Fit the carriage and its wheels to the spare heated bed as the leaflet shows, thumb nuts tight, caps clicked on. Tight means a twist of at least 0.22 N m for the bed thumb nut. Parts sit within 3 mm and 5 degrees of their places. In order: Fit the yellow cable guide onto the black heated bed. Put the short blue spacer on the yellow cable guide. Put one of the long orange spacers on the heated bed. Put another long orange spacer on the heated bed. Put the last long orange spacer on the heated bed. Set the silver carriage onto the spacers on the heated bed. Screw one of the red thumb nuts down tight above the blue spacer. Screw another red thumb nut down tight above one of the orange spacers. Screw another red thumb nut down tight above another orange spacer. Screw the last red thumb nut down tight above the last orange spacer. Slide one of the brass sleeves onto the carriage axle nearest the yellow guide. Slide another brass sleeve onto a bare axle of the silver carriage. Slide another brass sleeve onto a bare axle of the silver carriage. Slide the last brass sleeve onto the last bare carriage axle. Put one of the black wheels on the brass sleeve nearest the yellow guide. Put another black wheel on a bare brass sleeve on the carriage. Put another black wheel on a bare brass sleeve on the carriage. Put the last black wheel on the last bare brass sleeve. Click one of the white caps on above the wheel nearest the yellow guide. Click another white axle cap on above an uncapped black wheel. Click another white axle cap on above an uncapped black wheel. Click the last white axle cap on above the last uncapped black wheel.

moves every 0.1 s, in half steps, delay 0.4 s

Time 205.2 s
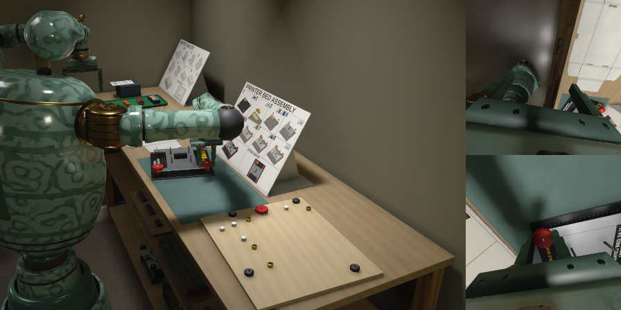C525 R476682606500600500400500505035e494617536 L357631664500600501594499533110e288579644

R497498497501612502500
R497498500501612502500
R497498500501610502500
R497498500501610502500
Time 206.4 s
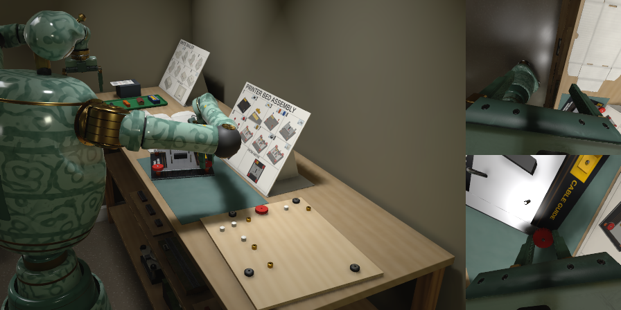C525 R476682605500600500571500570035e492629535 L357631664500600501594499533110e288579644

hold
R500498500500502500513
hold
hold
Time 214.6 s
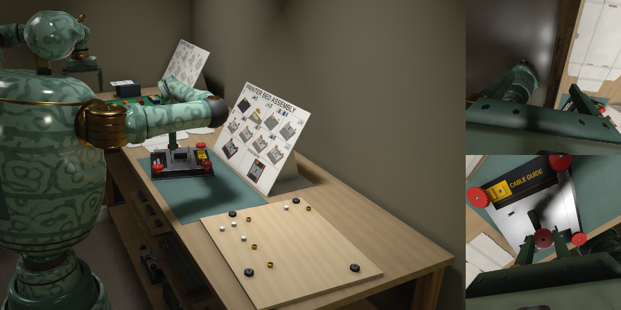C525 R442670623500600499510499401035e479614564 L357631664500600501594500533110e288579644

R472518529502486499500
R487512513
R495504504501498502500
R500500500
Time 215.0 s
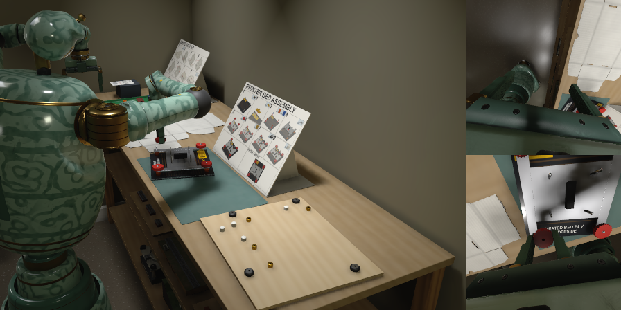C525 R429671637500600500537500407035e466614576 L357631664500600501594500533110e288579644

R502500499500500500500
hold
hold
hold
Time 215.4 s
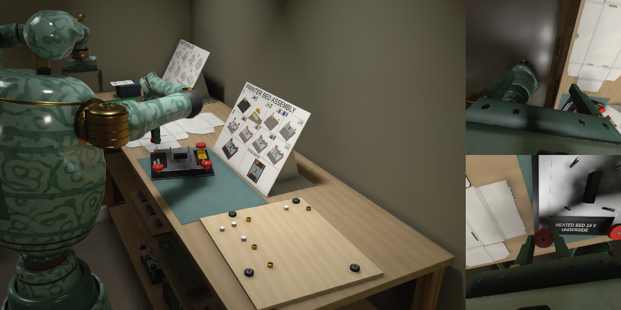C525 R427673640500600500541500409035e464615578 L357631664500600501594500533110e288579644

R502510499
R502522499
R500520497
R499508498
R500508500
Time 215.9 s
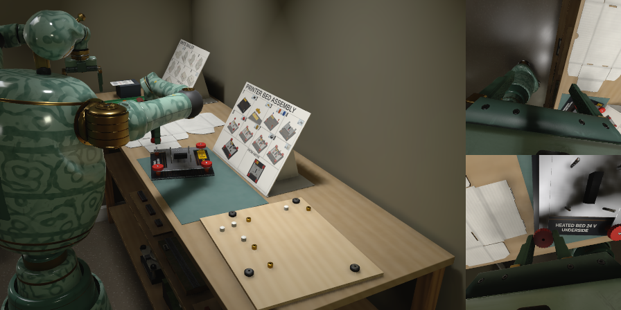C525 R427674640500600500541500409035e464615578 L357631664500600501594499533110e288579644

R500510500
R499508498
hold
hold
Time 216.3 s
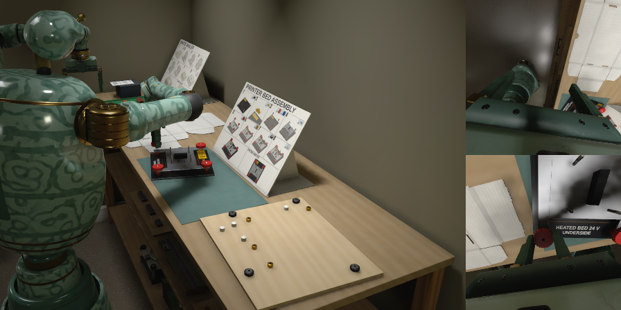C525 R427677640500600500541500409035e464617578 L357631664500600501594499533110e288579644

hold
R500504500
R500510500
R500510500
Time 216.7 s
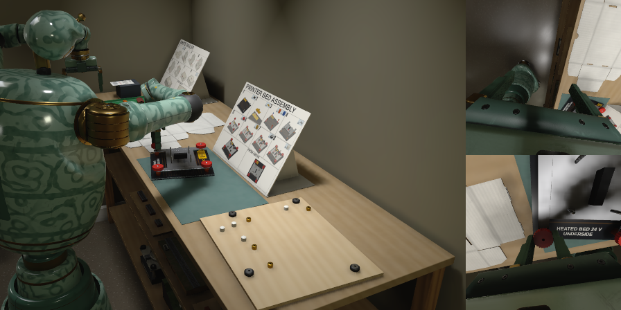C525 R427679640500600500541500409035e464618578 L357631664500600501594499533110e288579644

R500506500
R500504497
hold
hold
R499500498500550500500
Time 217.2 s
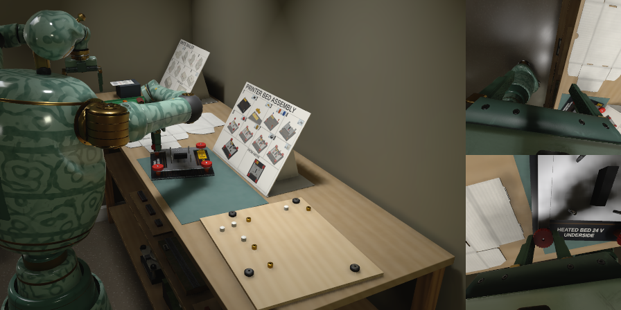C525 R427681640500600500541500409035e463619578 L357631664500600501594499533110e288579644

R500500500500598500500
R500500500500616500500e499528496
R500500500500616500500
R500500500500616500500
R500500500500616500500
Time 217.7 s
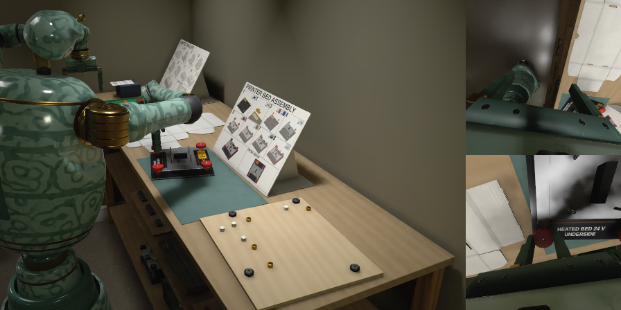C525 R427681640500600500517500401035e463621578 L357631664500600501594499533110e288579644

R500500500500618500500
R500500500501618502500e499514498
R500500500501616502500e500506497
R500500500500616500500e500500500
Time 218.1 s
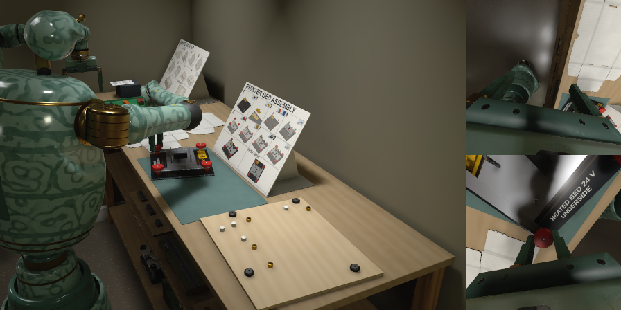C525 R427681640500600500436500423035e463626577 L357631664500600501594499533110e288579644

R500500500498616501500e500500500
R502500499500618503500e502502499
R502500499501618502500e502500499
R502500499500618500500e502500499
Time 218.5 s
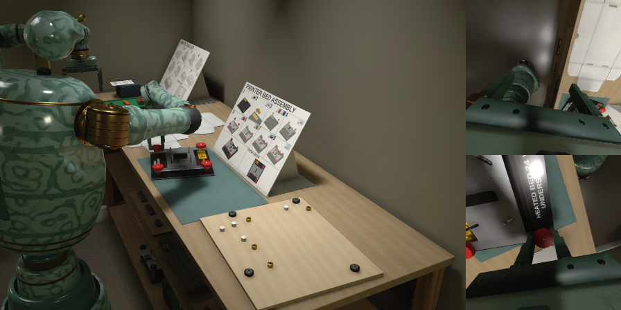C525 R427681640500600500400500500035e462628577 L357631664500600501594499534110e288579644

R502500499500618500500e502502499
R502500499500616500500e502502499
R502500499500616500500e502498499
R502500499500616500500e502500499
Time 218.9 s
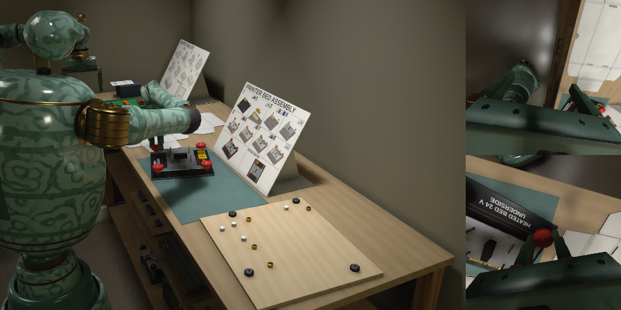C525 R427681640500600500437500577035e462628577 L357631664500600501594499534110e288579644

R502500499500618500500e502502499
R502500499500618500500e502500499
R502500499500616500500
R502500499500608500500
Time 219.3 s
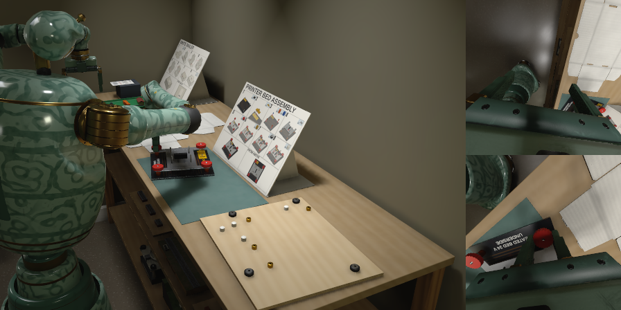C525 R427681640500600500519500598035e462628577 L357631664500600501594499534110e288579644

R502500499500570500500
hold
hold
hold
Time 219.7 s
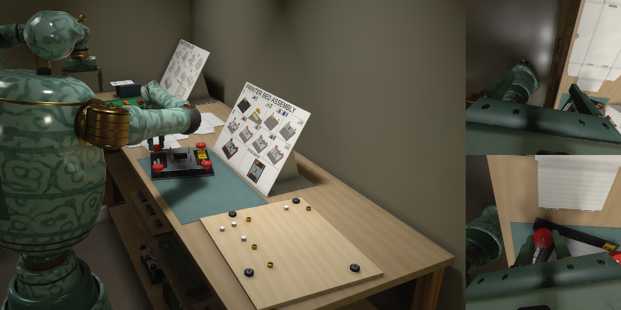C525 R427681640500600500587500549035e462630577 L357631664500600501594499533110e288579644

R502500499500500500513
hold
hold
hold
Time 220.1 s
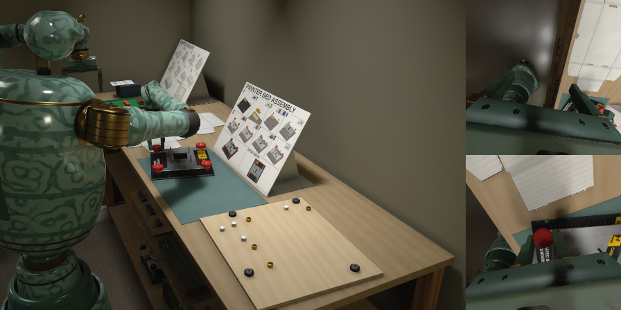C525 R427681640500600500595500530035e462630577 L357631664500600501594499533110e288579644

R499500498500472500500
R499500498500428500500
R499498498502396499500
R499498498502386499500
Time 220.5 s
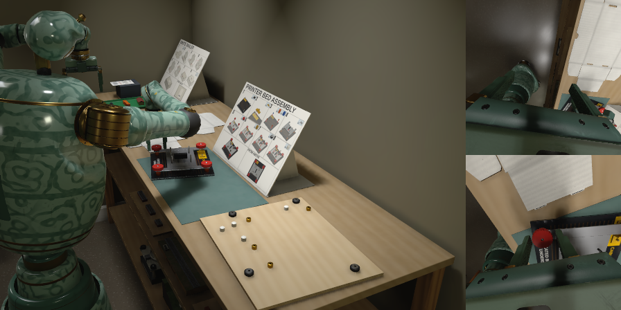C525 R427681640500600500595500530048e462631577 L357631664500600501594499533110e288579644

R499498498500386500500
R502498499500386500500
R502498499500386500500
R500498500500384500500
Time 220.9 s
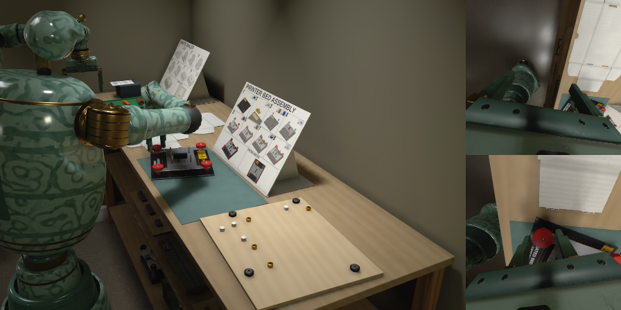C525 R427682640500600500556499583048e463626577 L357631664500600501594499533110e288579644

R499498498500384500500
R499498498500386500500
R500500500500386500500
R500500500500386500500
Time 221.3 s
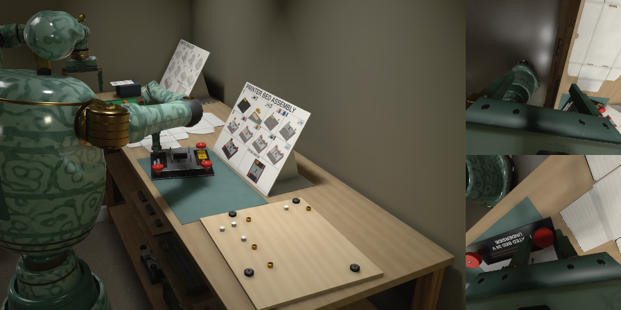C525 R427681640500600500473500596048e464620578 L357631664500600501594499533110e288579644

R499498498502386499500
R499498498501386502500
R500498500500386500500
R502498499500384500500
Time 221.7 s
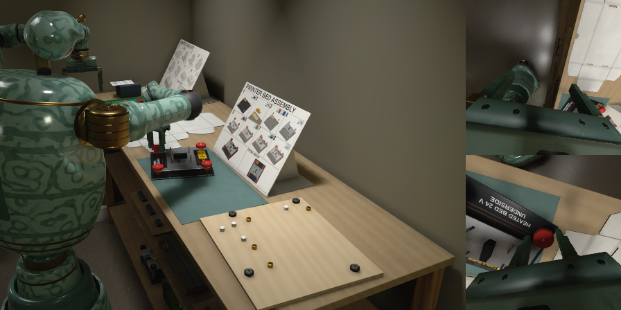C525 R427682640500600500409500542048e463616579 L357631664500600501594499533110e288579644

R499498498500384500500
R499500498500386500500
R499498498500386500500
R500498497500386500500e500494500
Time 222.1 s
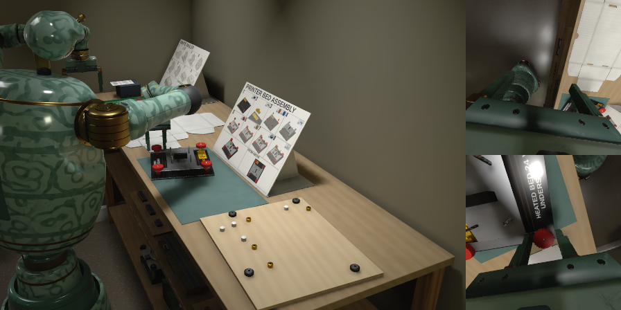C525 R427681640500600500409500459048e463611579 L357631664500600501594499533110e288579644

R500498500501386502500
R500500500500386500500
R502498499500386500500
R502498499500384500500
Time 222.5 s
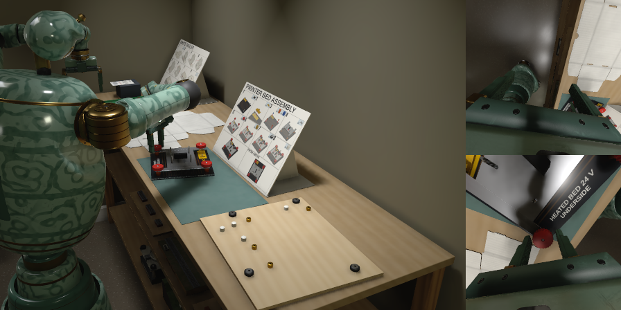C525 R427681640500600500472500404048e462609579 L357631664500600501594499533110e288579644

R499498498500384500500
R499500498500386500500
R499500498500412500460
R500498500500456500460
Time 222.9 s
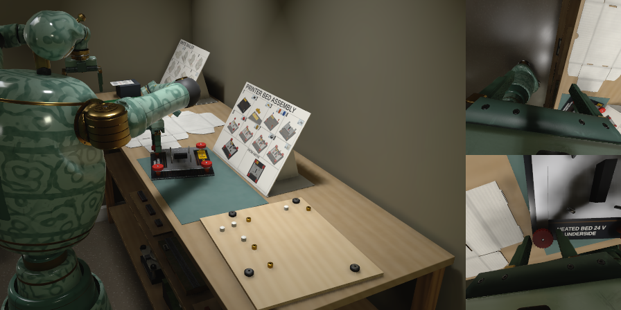C525 R427681640500600500555500416048e462606579 L357631664500600501594499533110e288579644

R500498500500488500460
R502498499500500500490
R500498500500528500490
R500498500500574500490
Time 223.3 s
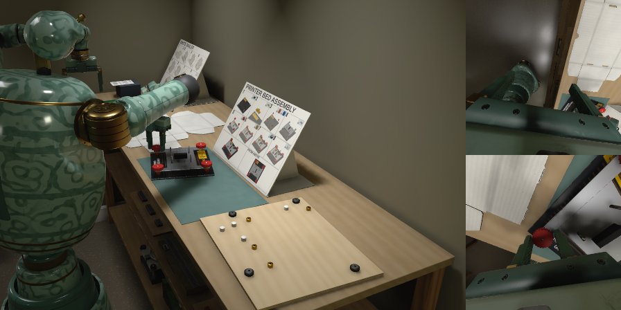C525 R427681640500600500593500464035e461605580 L357631664500600501594499534110e288579644

R500498500500606500500
R502498499500616500500
R502498499500616500500
R502498499500618500500
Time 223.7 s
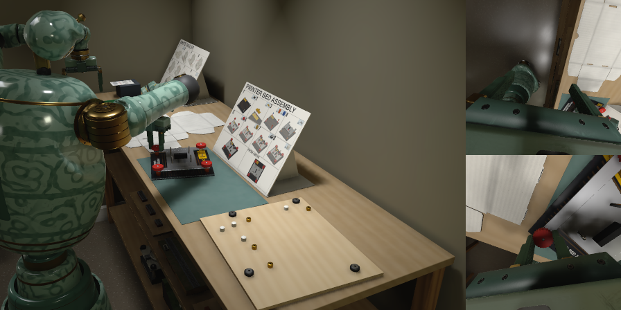C525 R427681640500600500582500442035e461605580 L357631664500600501594499533110e288579644

R502498499500618500500e504520499
R502498499498618501500
R503498497498618501500
R502498496500616500500
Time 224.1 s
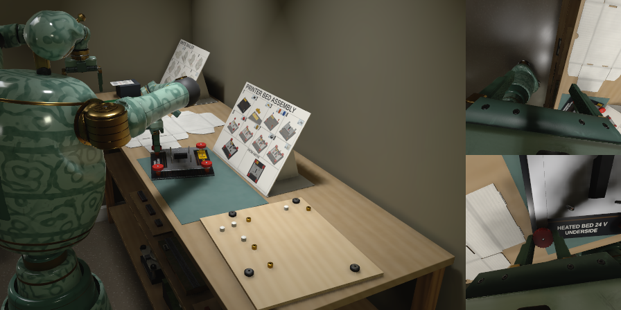C525 R427682640500600500508500400035e462607580 L357631664500600501594499534110e288579644

R502498496500616500500
R500498497498618501500
R500498497498618501500
R500498497498616501500
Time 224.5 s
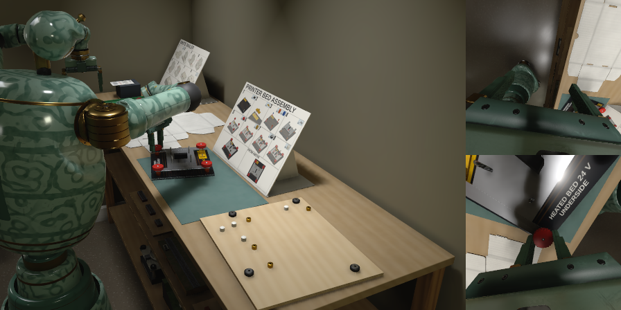C525 R427682640500600501429501430035e463611579 L357631664500600501594499534110e288579644

R499498496498616501500
R499498496500618500500
R499496496500616500500
R497496497500616503500e502526496
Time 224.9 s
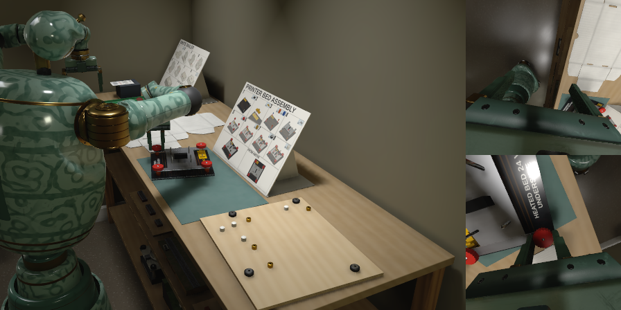C525 R427682640500600500401500510035e463614579 L357631664500600501594499533110e288579644

R499496498501616502500
R499496498501618502500
R499496498501616502500
R497496500501616502500
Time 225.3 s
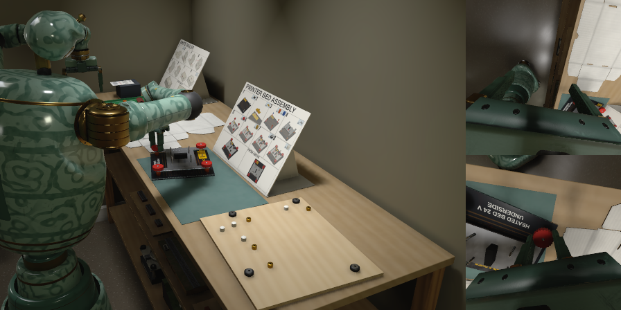C525 R427682640500600500444500583035e464618578 L357631664500600501594499533110e288579644

R498496501501616502500
R498496501501616502500
R497496500501618502500
R497496500501618502500
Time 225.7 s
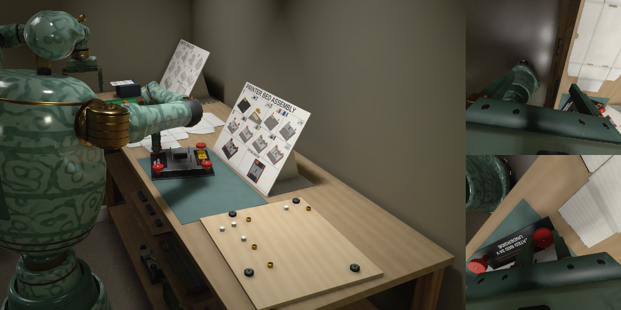C525 R427682640500600500528500596035e463623577 L357631664500600501594499533110e288579644

R497496500501590502500
R497496500501544502500
hold
hold
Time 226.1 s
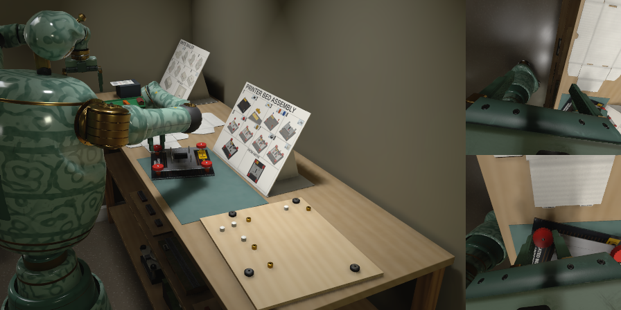C525 R427682640500600500592500539035e462628577 L357631664500600501594499533110e288579644

R497496500500498500514
hold
hold
hold
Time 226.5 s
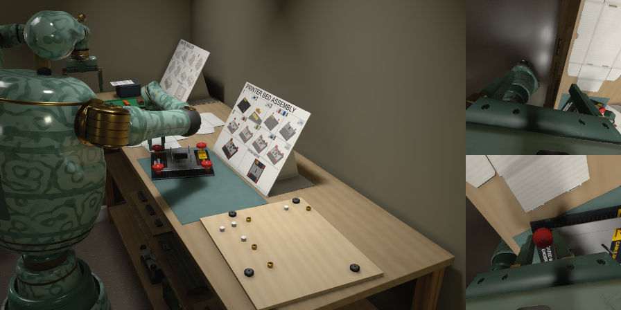C525 R427682640500600500598500520035e462629577 L357631664500600501594499533110e288579644

R502500499501492502500
R502500499500452500500e503498497
R499500498500410500500
R499498498500390500500
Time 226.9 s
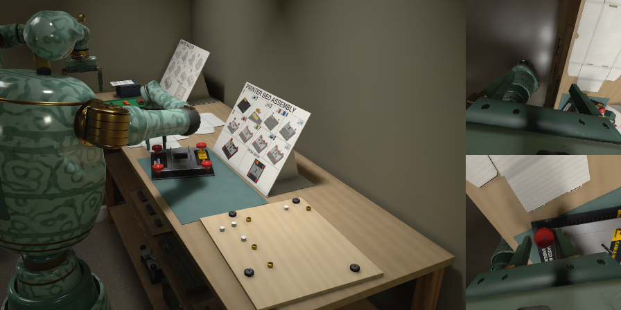C525 R427681640500600500598500521049e462629577 L357631664500600501594499534110e288579644

R500498500502386499500
R500498500502384499500
R500498497500384500500
R500498497500386500500
